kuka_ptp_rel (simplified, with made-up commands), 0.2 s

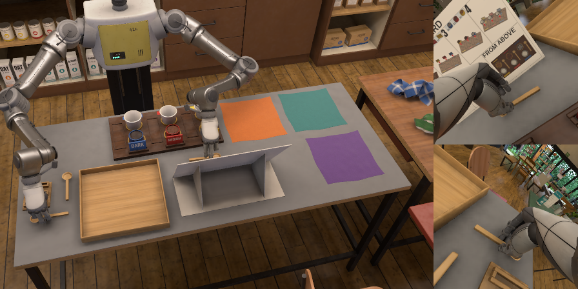R joints 51 53 -45 76 52 -58 33, 803 -408 837, 1 0 -100, 100 -1 1, 7, tips 16 35 135, 26 58 136, 7 58 135, -11 45 61. L joints 41 55 -43 119 37 -79 56, 656 247 873, 3 0 -100, -100 8 -3, 26, tips 15 -29 134, 25 -72 136, 7 -72 135, -11 -43 71. Torso joints 645. Base. Camera 1811 -69 2231, -64 20 -74, 26 97 3

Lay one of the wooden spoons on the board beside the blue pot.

R: PTP_REL {A1 0.31, A2 0.46, A3 0.27, A4 0.65, A5 0.34, A6 -0.71, A7 0.07}
R: GRIP(0.0)
R: SET_ring({ring_x 0.0, ring_y 1.5, ring_z -0.9})
L: PTP_REL {A1 -0.03, A2 0.04, A3 0.02, A4 0.13, A5 -0.03, A6 -0.05, A7 0.06}
L: GRIP(26.8)
